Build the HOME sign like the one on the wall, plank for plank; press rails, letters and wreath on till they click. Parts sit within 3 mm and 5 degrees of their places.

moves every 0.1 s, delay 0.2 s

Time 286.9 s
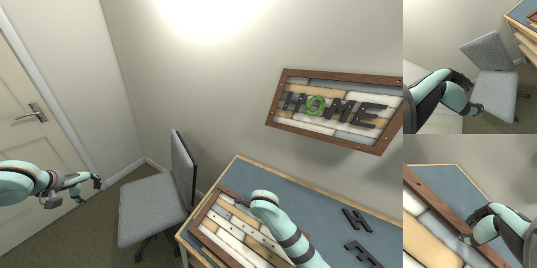C533 R559645330499600503559498581021t513522604i517556606m504556605e587626252 L409605319500600500483500402042t513488605i518434605m503434606e370534236 E500527

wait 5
R501500499t501517495i500488496m500495498
R501501499t504533486i499477491m500489496
R501502499t506544474i499469484m500484493
R501502499
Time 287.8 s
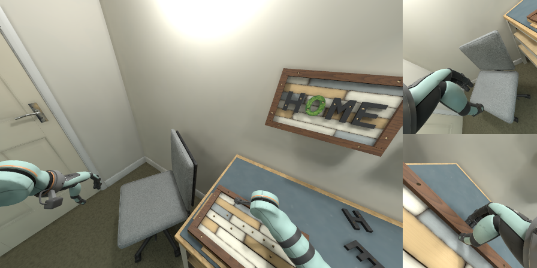C533 R559646330499600503559498581021t513522604i517556606m504556605e588626251 L409605319500600500483500402042t513488605i518434605m503434606e370534236 E500527

R502503499
R502505499
R501507500
R501509500500500500500
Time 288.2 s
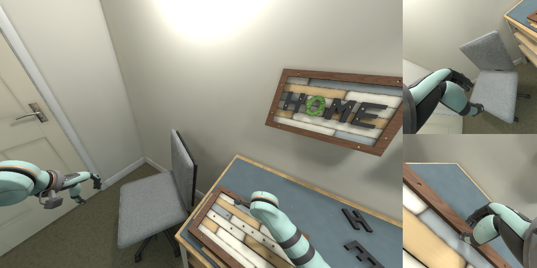C533 R560647331499600504559498581019t512524604i517555605m502556605e588626252 L409605319500600500483500402042t513488605i518434605m503434606e370535236 E500527

R501511499
R501511499
R501511500
hold
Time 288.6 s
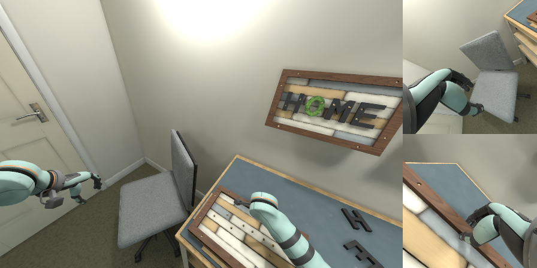C533 R560648331499600505559497581019t512524604i517555605m502556605e589626252 L409605319500600501483500402042t513488605i518434605m503434606e371535237 E500527

R501506499
R501502499
R501499499e502499501
R501497499
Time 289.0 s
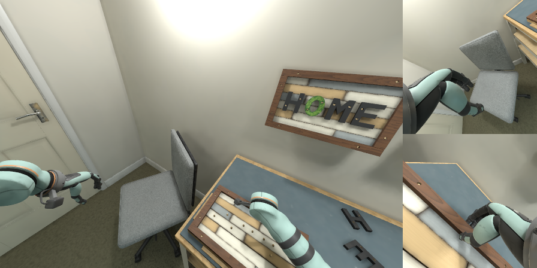C533 R560647331499600504559497581019t512523604i517555605m502555604e589626252 L409605319500600500483500402042t513488605i518434605m503434606e370535237 E500527

R501496499
R501495499
hold
hold
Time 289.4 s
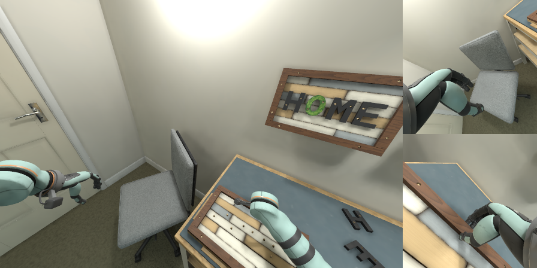C533 R559647330499600504559498581019t512523604i517555605m502555604e588626251 L409605319500600500483500402042t513488605i518434605m503434606e370534236 E500527

hold
R501498499
R501499499
R501500499
R501500499
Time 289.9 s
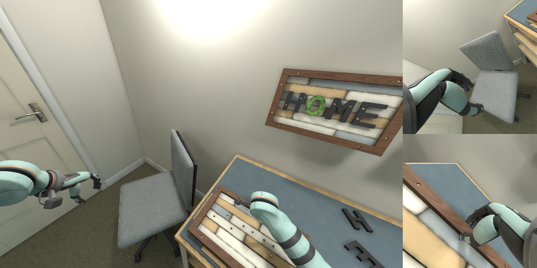C533 R559647330499600504559497581019t512523604i517555605m502555604e588626251 L409605319500600500483500402042t513488605i518434605m503434606e370534236 E500527

R501501499
R501503499
R501505499
R501508499
